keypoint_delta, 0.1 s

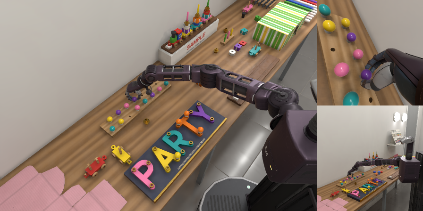R -132 950 786, 0 100 0, -100 0 10, 24, tips 13 19 105, 20 56 105, 5 56 105, -8 34 56, -18 33 50. Base. Camera 994, 0 79 61, 100 1 0

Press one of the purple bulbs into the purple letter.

R500500500481500502518500498t500505500i500494500m500495500l499500499 B500500500
